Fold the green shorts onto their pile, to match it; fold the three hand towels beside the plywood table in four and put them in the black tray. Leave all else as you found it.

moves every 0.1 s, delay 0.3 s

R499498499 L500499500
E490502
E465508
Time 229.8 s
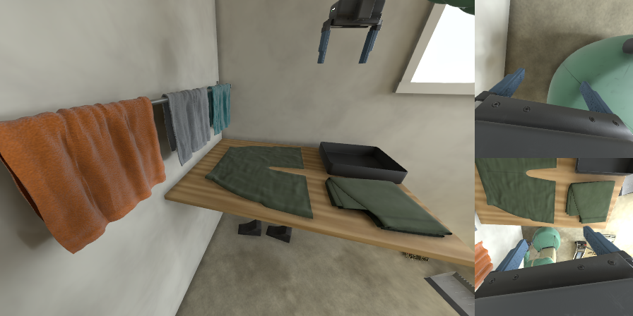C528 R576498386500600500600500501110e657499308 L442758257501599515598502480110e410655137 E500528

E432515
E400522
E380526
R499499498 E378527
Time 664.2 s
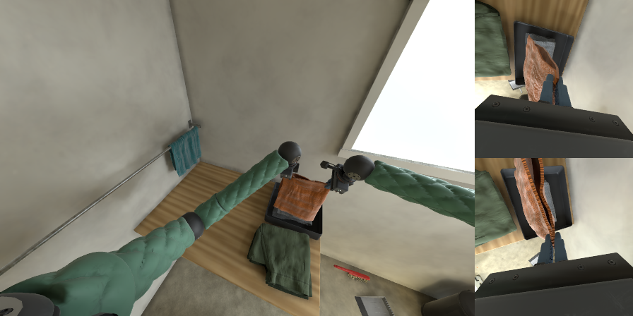C538 R606648380498591541534462586005e689586262 L564648396520592532534462586007e451658332 E509537

R504520511498500501500 L503520510
R505516514498500500500 L505516514499501500500
R506512517 L506512517499501500500
R508510521499500500500 L508509521499500500500
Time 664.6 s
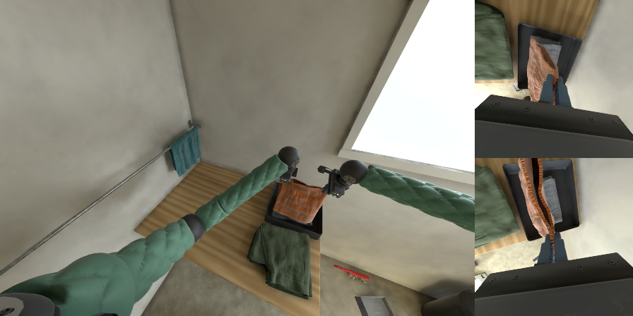C538 R607657382496593537535467588005e688589265 L564658399518594528535467588007e452659331 E509537

R509509523499501501500 L509509523
R509510523 L509509524e516487511
R509511523 L509511523e516487511
R508512521501500499500e491507518 L508512521e515489508
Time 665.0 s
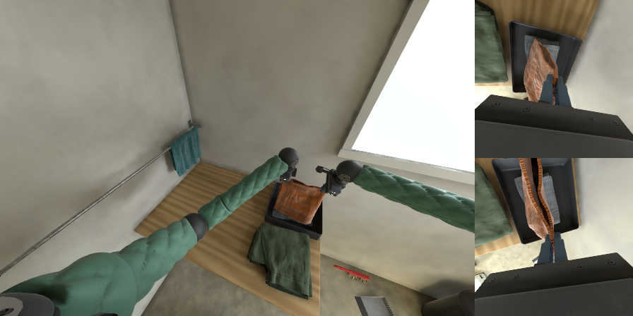C538 R610664390496593535535468588005e685592270 L568664407518595527535468588007e456657333 E509537

R507514519502500499500 L507514519502500499500
R507516518502500499500 L506516518
R506516517502500499500 L506517517502500499500
R506517517502500499500 L507517517503500499500
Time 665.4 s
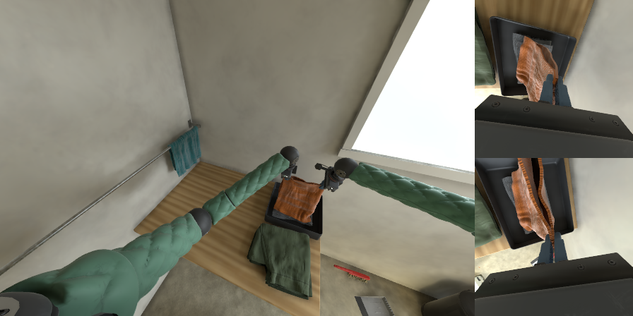C538 R614669400496593536535468588005e682594275 L572669417518595527535468588007e460653335 E509537

R506519517502500499500 L507518517503500499500
R506518516502500499500 L506518516502500499500
R506516515503500499500 L505517515502500499500
R505516514 L505516514502501499500e513491504
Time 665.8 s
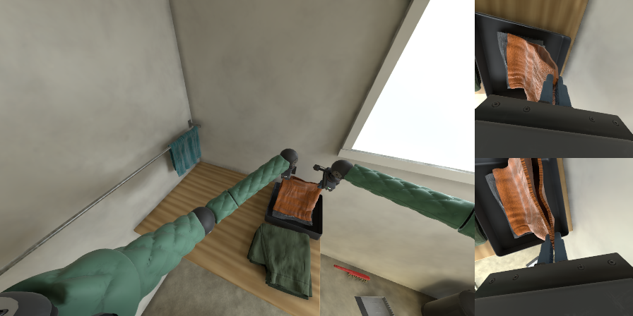C538 R617678408497592538535465587005e679599279 L575678425519593530535464587007e464652335 E509537

R504516513502500499500 L505515513502501499500e514490505
R504515512 L504515512502500499500e515491504
R504515511502501499500 L504515510e517491502
R504514510 L503514510502500499500
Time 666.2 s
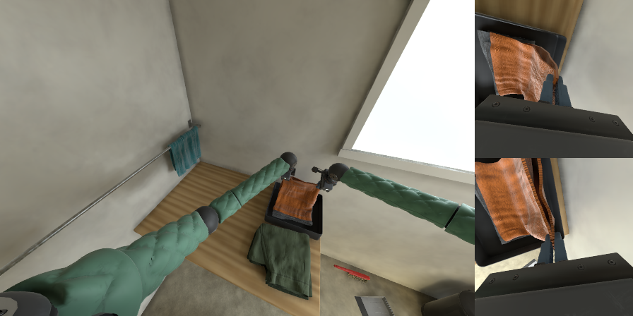C538 R619685414497591541534462586005e676602282 L578685431520592532535462586007e466651336 E509537

R504513510502500499500 L503513510
R502512508 L502513508
R501511507 L503510507501500500500
R502510507 L502509506
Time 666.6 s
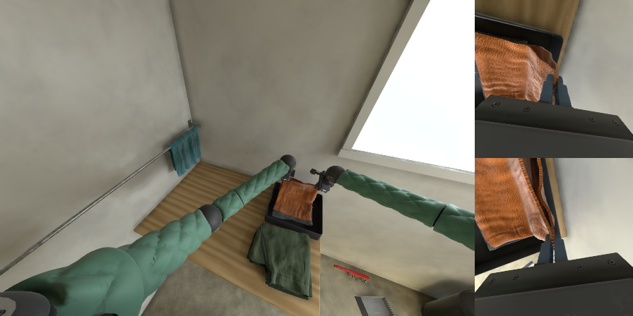C538 R622693420499590543534460585005e672606285 L580693437522591535534460585007e470650336 E509537

R502508505501500499500 L501507505501500499500
R501504502 L500504503501500499500
L499500500
R498497499501500500500
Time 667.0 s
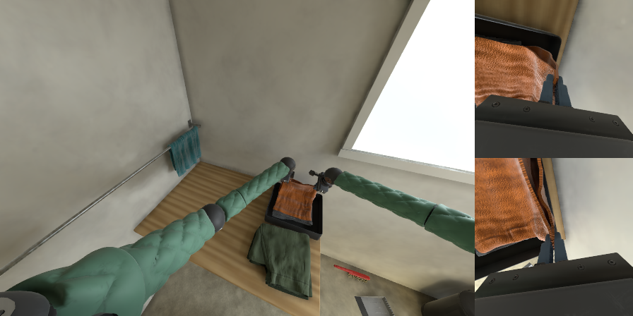C538 R623698424499590544534459585005e670609287 L581698440522591536534459585007e473649336 E509537

R498497499
hold
hold
hold
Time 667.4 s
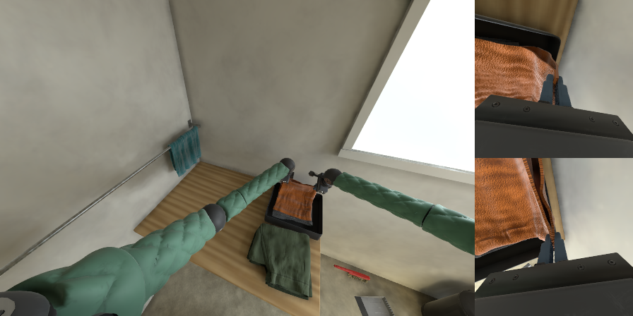C538 R624699424499589545533458584005e670609287 L581699441522591536534458584007e473649336 E509537

hold
L500498499
hold
L499497499501500500500
hold
L499498499
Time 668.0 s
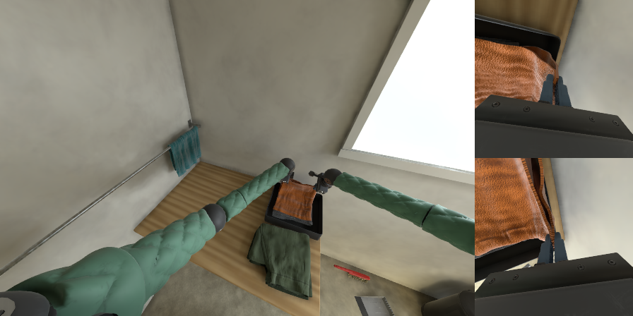C538 R624699424499589545533458584005e670609287 L582700441522591536534458584007e474648336 E509537

hold
R498498496 L498498496
R496498492501501499500 L496498492501500499500
R494498488502501499500e500501499 L494498488502500499500
R493498485503500499500 L492499485502500499500
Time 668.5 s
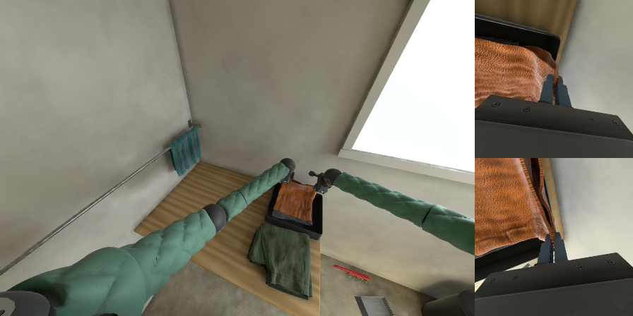C538 R624699424499589545533458584005e670609287 L582699441522590537534458584007e474649336 E509537

R493498484 L492499484502501499500e493506496
R492499482502500499500 L492499482502501499500e492507495
R491501482502500499500 L491501481502500499500e492508494
R491504480 L491503480
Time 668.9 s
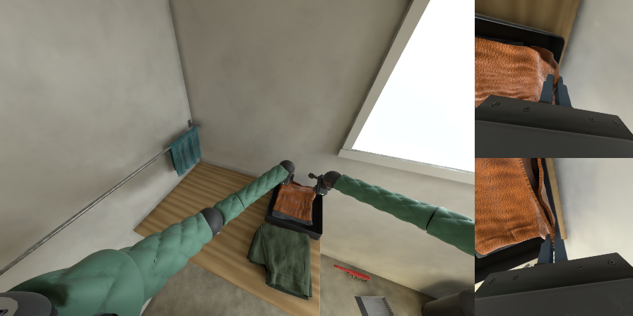C538 R622699420500588547533456583005e672608284 L580699437523589538533456583007e469653333 E509537

R491506479 L491506480
R491509479 L491510480
R490512479 L491512479499500500500
R491513480499500500500 L491513480
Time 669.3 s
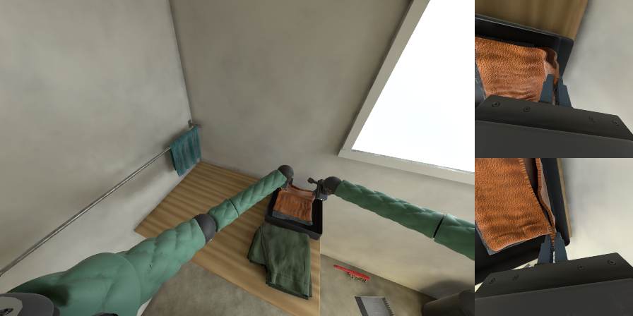C538 R619701412501587549533453582005e675609279 L577701428524588540533453582006e461660328 E509537

R491514481498500501500 L491514481499500501500
R492515481497500501500 L491516481497500501500e498505495
R492515482497500502500 L492515482496500501500
R492516483496500502500 L492516483496500502500
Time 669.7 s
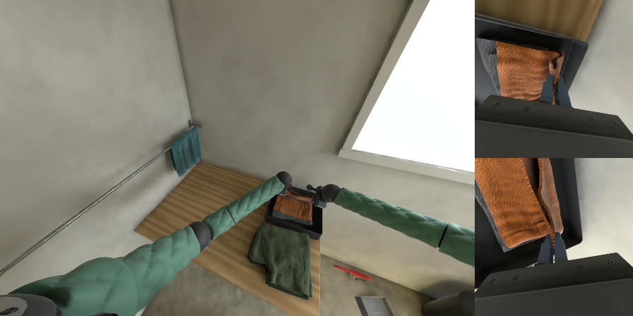C538 R615707403501588548533455583005e676612275 L573707420523589539533455583007e457665323 E509537

R493516483496500502500 L493516483496501502500
R493515484496500501500 L493514485497501502500
R493513485496500501500 L493513486496500502500
R493512487496500502500 L494512486495500502500
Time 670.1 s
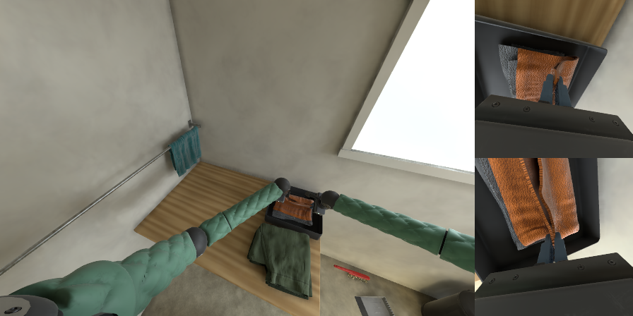C538 R612714396498590543534460585005e675614274 L571714413521591535534460585007e455668320 E509537

R495510488495500502500 L495510488496500501500
R495509489495500502500 L495509490496500501500
R496505492 L496506493497500501500e505497503
L497502496
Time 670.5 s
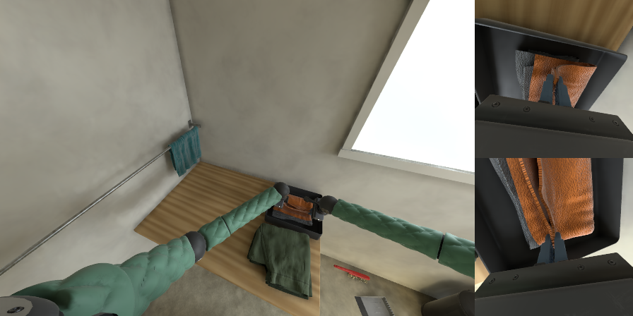C538 R610719391497592539534464587005e675616273 L569719408519594530535465587007e454670318 E509537

R499499498499500500500
hold
hold
R499499499500500500510
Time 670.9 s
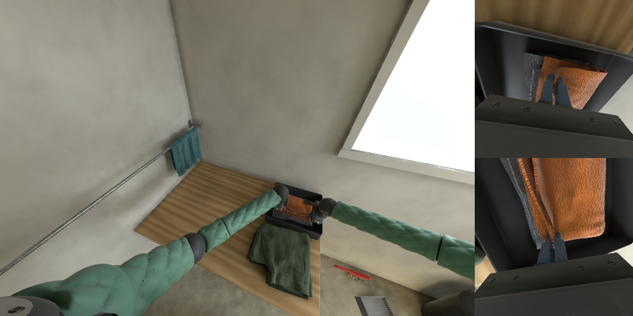C538 R609722388495593535535468588005e675616273 L567723405518595526535469588007e453670317 E509537

R499498499500500500503
R499498499500501500508 L499498499500500500506
Re497499507
R498498499 L499498498
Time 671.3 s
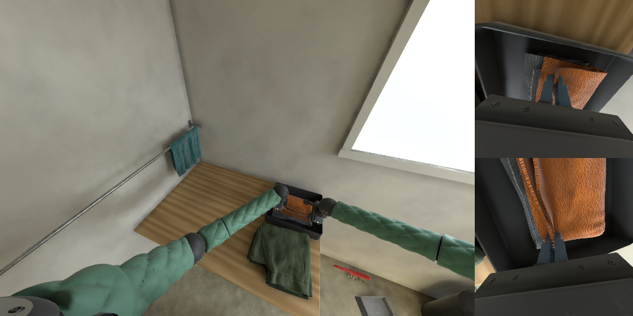C538 R609723388495594535535469588012e675616273 L567723405518595526535469588007e453670317 E509537

hold
R498499498500499500509 L499498499500500500509
R499498498 L499498499
R498498496499500500506 L498498497499500500507
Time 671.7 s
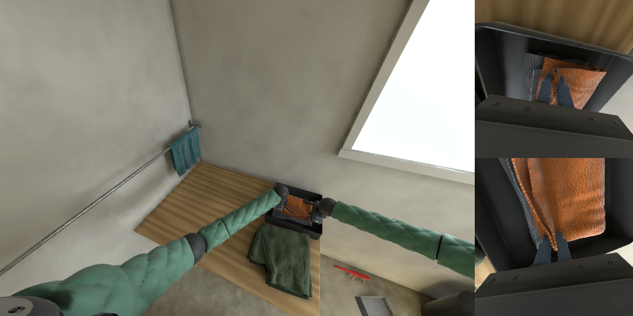C538 R609723388495594535536469588013e675616274 L567723405518595526535469588013e453671317 E509537

R497498494 L497498494
R496498492499500500504 L495498492499500501503
R494498488499500500500 L494498488499500501500
R493497484498500501500 L493497485
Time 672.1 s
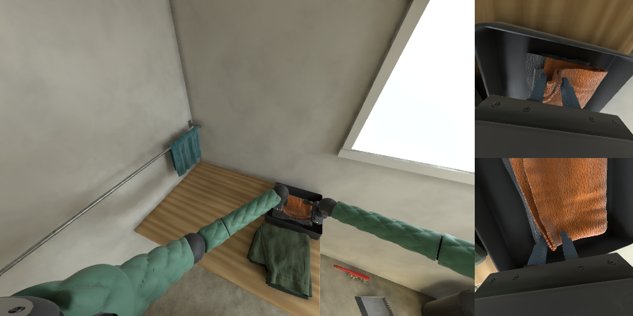C538 R609722387495594534535470589028e675616273 L567723404518595525535470589029e453671316 E509537

R492496482 L492497483499500500500
R493489485501500500503 L494489485500500500504
R494479490504500498500 L496479490503500499500e494500501
R497469495506500497505 L497469494507500497504e491499503
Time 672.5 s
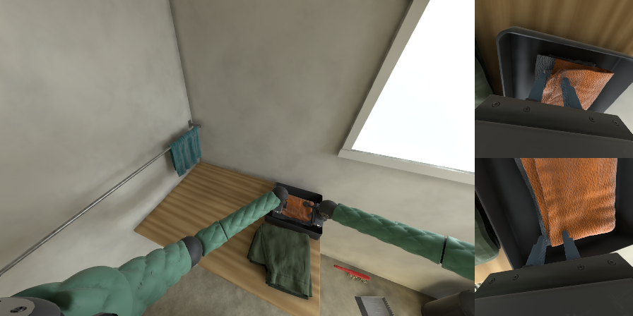C538 R607722382494594532535472589032e676615271 L565722398517596524535471589032e450673313 E509537

R498464496508500496500 L497465496509500496500e490500502
R497461496510500496504 L498462495509500496504e491500500
R497461496510500496500 L497461496510500496500e492499501
R497461496510500496504 L497460496510500496504e492499502
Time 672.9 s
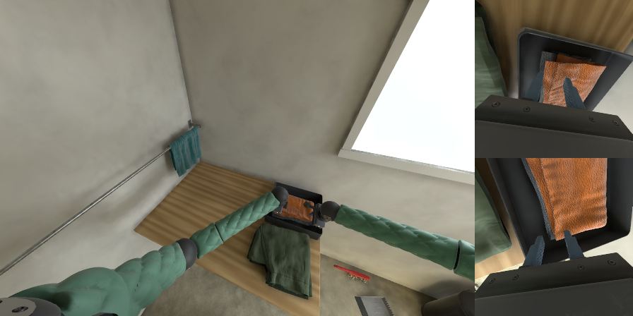C538 R605711379498592540534463586040e680611266 L564711395520593532534463586040e444674313 E509537

R498462495509500496500 L498462496509500496500e494499502
R497464496508500497500 L498464496508500496500e496498503
R498468497507500497500 L498468497507500497500e498497503
R497478497505500498500 L498477497505500498500e500498503
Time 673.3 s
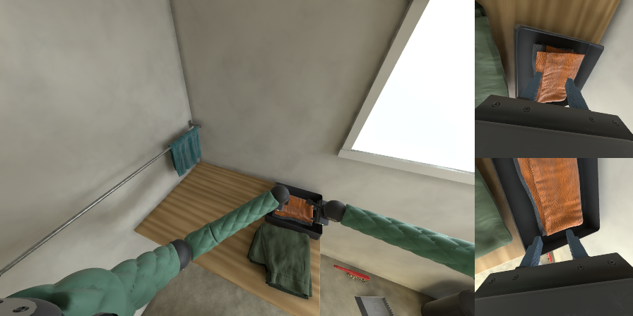C537 R605695377503585553532449580048e684607261 L563695394525586544532449580048e439674312 E509537

R498488498 L499488498
R499496499501500500503 L499497499501500500503
L499499500500500500500
hold
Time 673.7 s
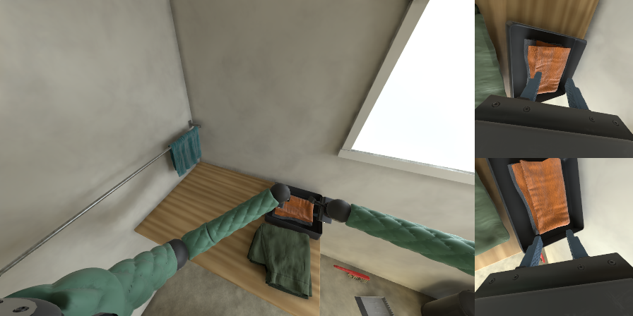C537 R604686377505581559530443576048e686604258 L563686393528582551530443576048e437674313 E509537

R499498499
hold
hold
hold
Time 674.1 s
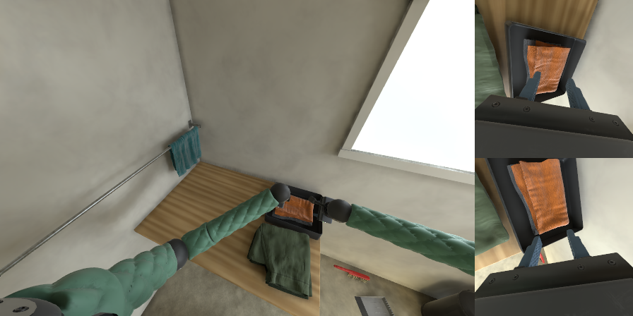C537 R605686377505581559530443576051e686604258 L563686393528582551530443576051e437674313 E509537

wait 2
L498498500502502502500
L497497501504504505500e504497505
L496497502505506507500
L495497503506507509500e504496507
L493496505508509512500e504495507
L493495506509511514500e504495508
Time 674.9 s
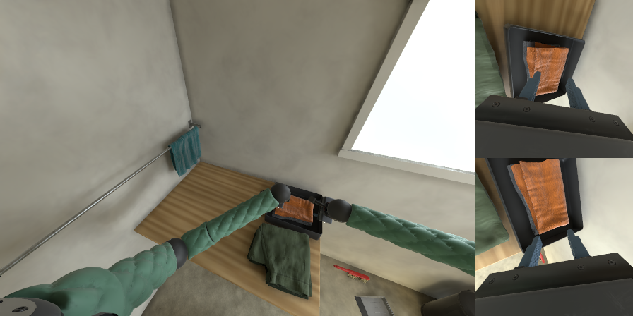C537 R605686377505581559530443576051e686604258 L562686394526581552536442573051e437673314 E509537

L492494507511512516500e503493511
L491493507511513519500e503492511
L490491509512514522500e503491513
L490490509513515524500e503490513
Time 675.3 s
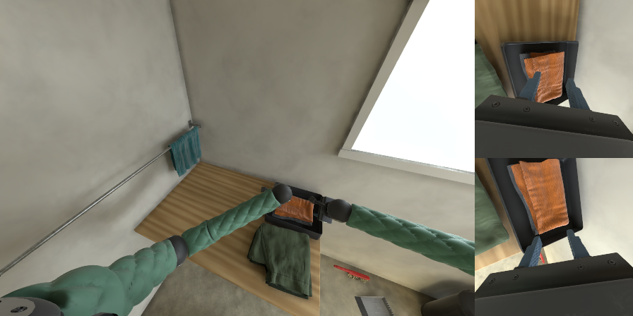C537 R605686377505581559530443576051e686604258 L560684396519579558556442559051e436671317 E509537

L489489510513515526500e502490513
L489486510513515527500e503489514
L488486510512515529500e502490514
L488483510513515531500e502489515
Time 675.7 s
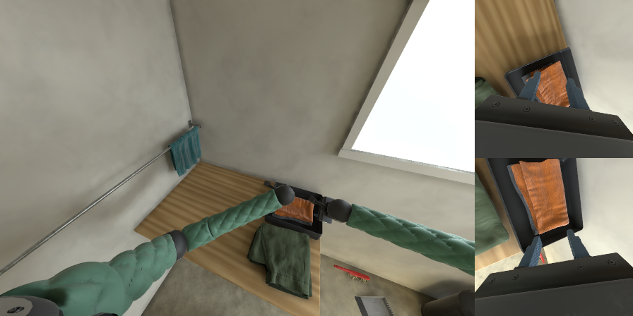C537 R605686377505581559530443576051e686604258 L557682400509573568580454539051e435669320 E509537

L487481509512514533500e502488515
L487481508512513533500e502488514
L488479508511512534500e502487514
L488478507511510535500e503487514
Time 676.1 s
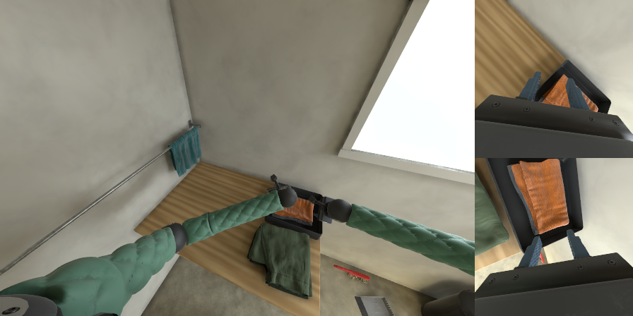C537 R605685376505581559530443576051e686604258 L552676404496561579599489513051e434665325 E509537

L489477506510508535500e503487514
L489478504509507534500e502488513
L490476504509506534500e502487513
L490477502509504533500e502488512
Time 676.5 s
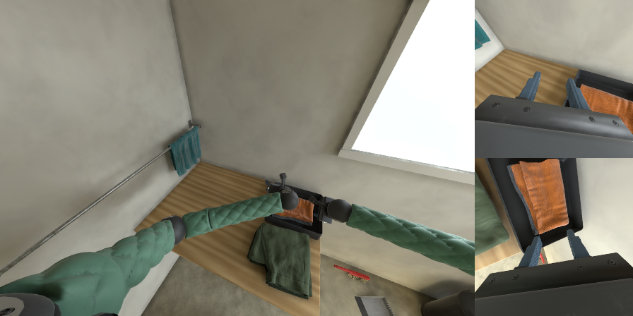C538 R605686376505581559530443576051e686604257 L547668408485542589592538497051e433660331 E509537

L490478501508502531500e502488512
L491480500507501529500e502489511
L492479499506500528500e503490510
L493481498506499525500e503491508
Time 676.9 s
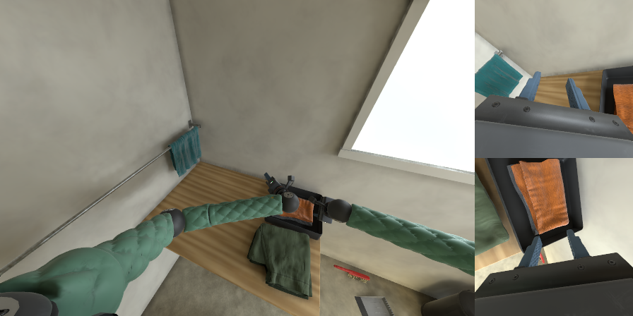C538 R605686376505581559530443576051e686604257 L543659410477521595562578498051e431654336 E509537

L494482498506498523500e504491508
L494484498505497520500e504492507
L495487497504497517500e503494506
L495488497503498515500e503494506
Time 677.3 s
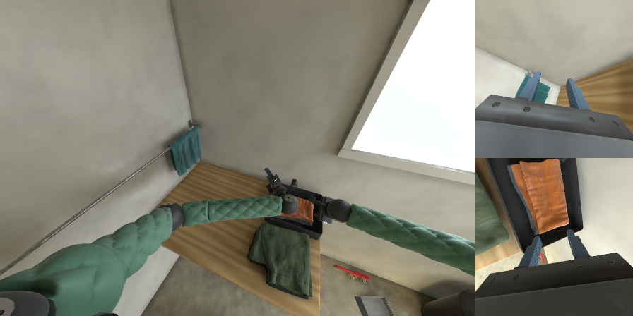C538 R605686376505581559530443576051e686604257 L540651410473502596526596505051e430650340 E509537

L496490497503498512500e503495505
L496492498502498509500e504496503
L497495498501498506500e504498502
L498496498501499503500e504499501
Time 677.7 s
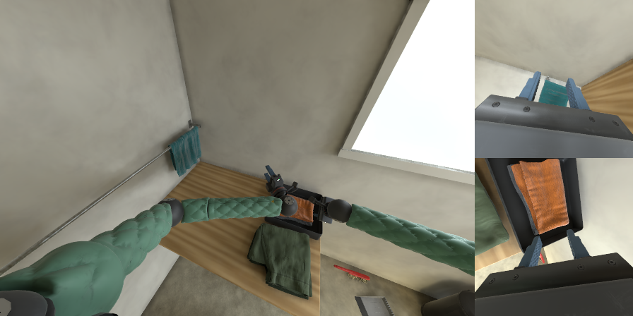C538 R605686376504581559530443576051e686604257 L539645409470488595497599512051e429646343 E509537

hold
hold
L499499499500500500500
hold
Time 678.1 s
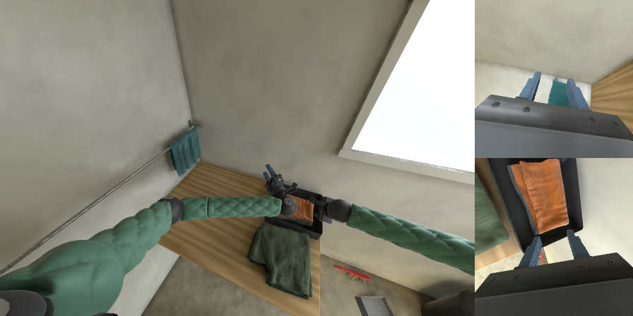C538 R605686376505581559530443576051e686604257 L538644408470484594489598513051e429646343 E509537

hold
L498498499
hold
R496499501500501502500
R493501505501503506500e497503508
R489502509501505510500e496503511
R486502514501506515500e495503513
R482503517501508520500e494503515
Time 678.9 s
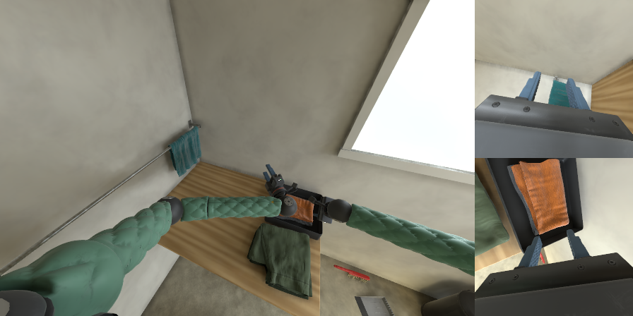C538 R604686377503581559533443576051e686604258 L538644409470484594489598513051e429646343 E509537

R479502521501510524500e493504517
R477500525501512527500e492505519
R475497527500513530500e492504520
R473494530499514533500e491503523
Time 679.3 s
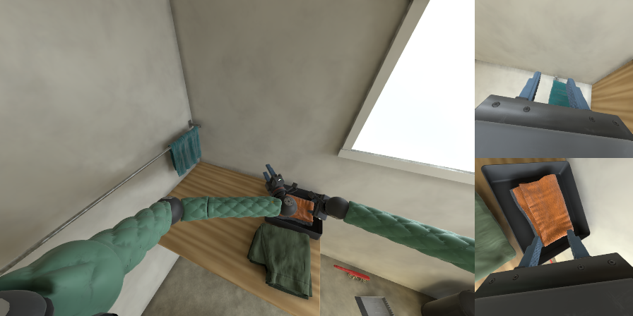C538 R598688383490579560553453570051e684605263 L538644409470484594489599513051e429646343 E509537

R474489534498515536500e490502525
R476485536497516538500e489502526
R478480538497516541500e488501527
R481476538496515541500e488499528
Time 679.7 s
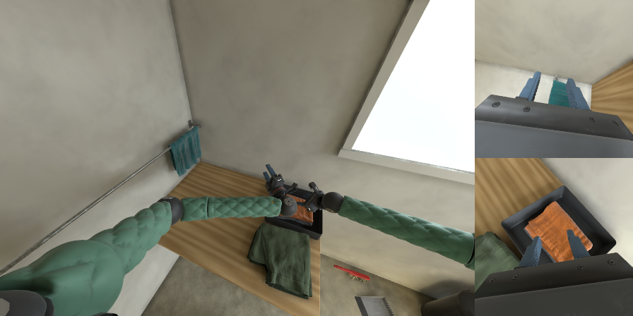C538 R587687396468570563581486557051e681606270 L538644408470484594489599513051e429646343 E509537

R485472539496515541500e487498529
R489469539496514541500
R492466537496512541500
R497464535496510539500e487490532
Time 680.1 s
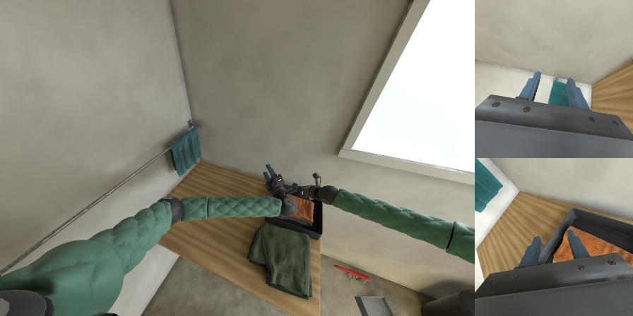C538 R579678413447549569584540536051e676607279 L538644408470484594489599513051e429646343 E509537

R501462535497508537500e487488532
R503464531497507535500e487491529
R505466526498505531500e487494525
R508467524499504528500e487495523
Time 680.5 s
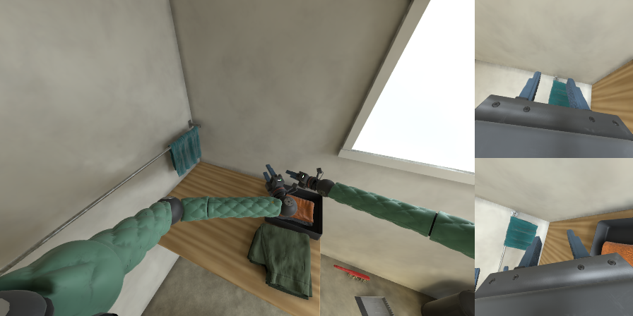C538 R577666427439523576556580520051e673607285 L538644408470484594489599513051e429646343 E509537

R507472519500503524500e487497521
R507477514500502520500e489499517
R506481511500501516500e490499515
R504486507500501510500e491499514
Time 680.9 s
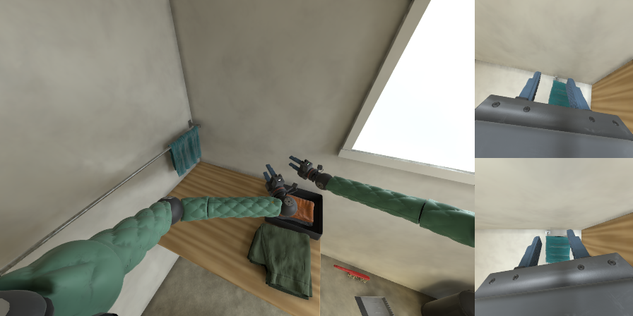C538 R580651441441495581510599513051e669603295 L538644408470484594489599513051e429646343 E509537

R502491504500501506500
hold
hold
hold
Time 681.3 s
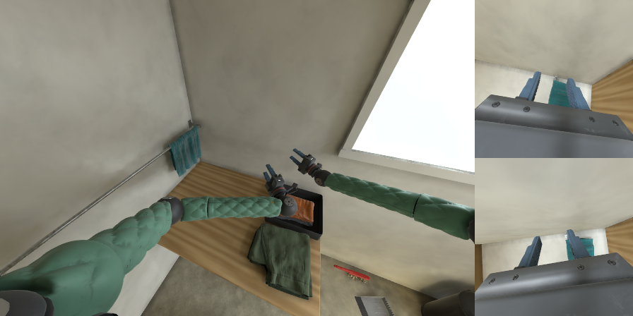C538 R583644445444484581491599513051e667602297 L538644408470484594489599513051e429646343 E509537

hold
hold
R498498498
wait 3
Le505507495
Le506519484
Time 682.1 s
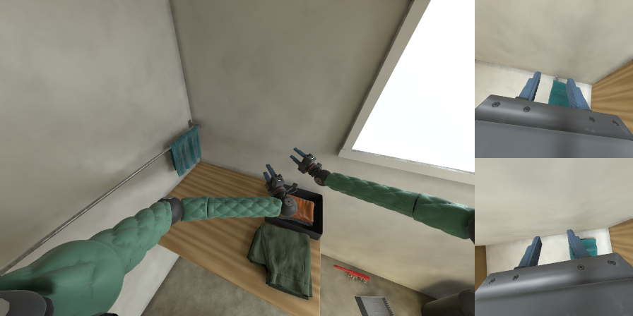C538 R583644446445483582489599513051e667602297 L538644408470484594489599513051e429646343 E509537

L499499498e507528475
Le509531472
Le511530471
Le512528471
Le514526470
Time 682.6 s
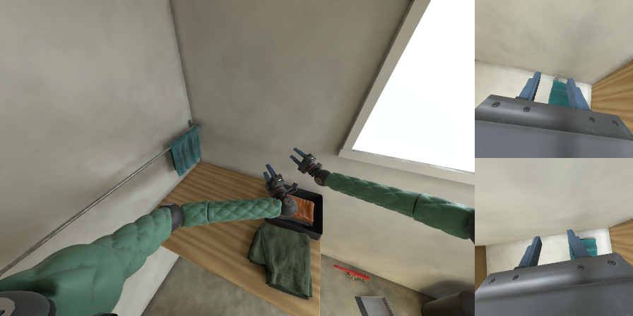C538 R583644446445483582489599513051e667602297 L538644408469484594489599513051e430656334 E509537

Le516527468
Le517525469
Le518523469
Le521521468
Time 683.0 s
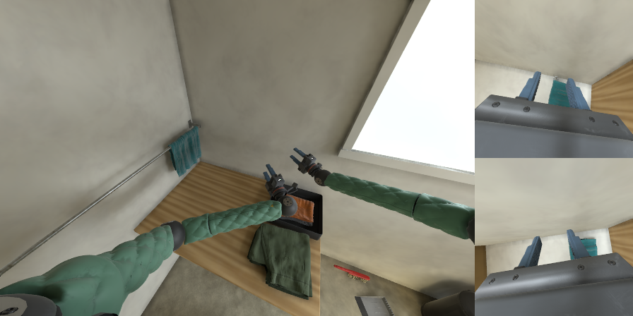C538 R583644446445483582489599513051e667602297 L538644408469484594489599513051e435668320 E509537

Le522519469
Le524518468
Le526517467
Le527514467
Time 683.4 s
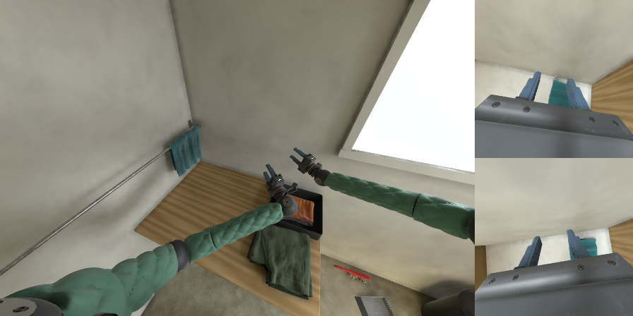C538 R583644446445483582489599513051e667602297 L538644408469484594489599513051e440676309 E509537

Le526511471
hold
hold
hold
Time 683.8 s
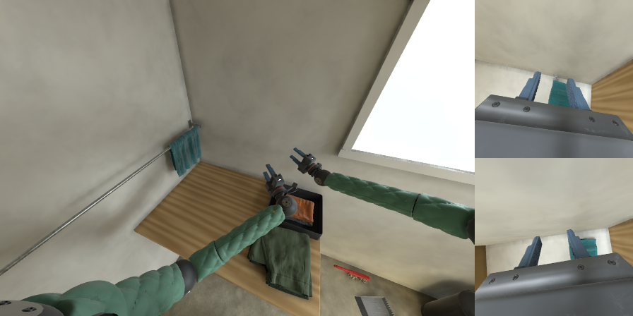C538 R583644446445483582489599513051e667602298 L538644408470484594489599513051e451685291 E509537

hold
hold
hold
B502502507
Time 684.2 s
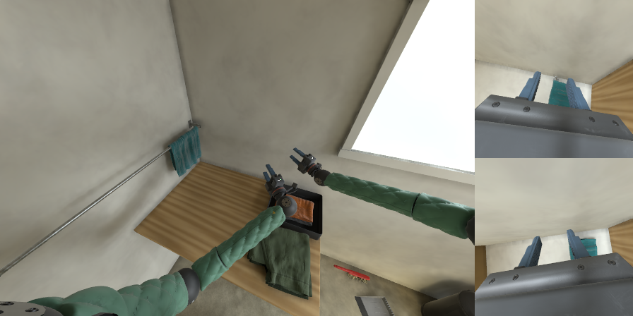C538 R583644446445483582489599513051e667602298 L538644408470484594489599513051e452685290 E509537

R499498498 B504506520
B507512534
B511516547
B513520559
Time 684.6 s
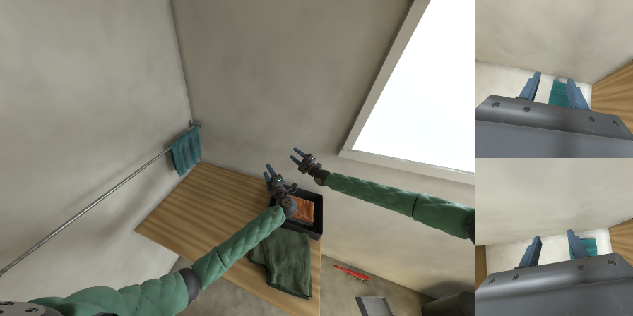C537 R583644446445483582489599513051e664602301 L538643409470484594489598513051e449685291 E509537

B514523566
B516525573
B516525573
B515525572
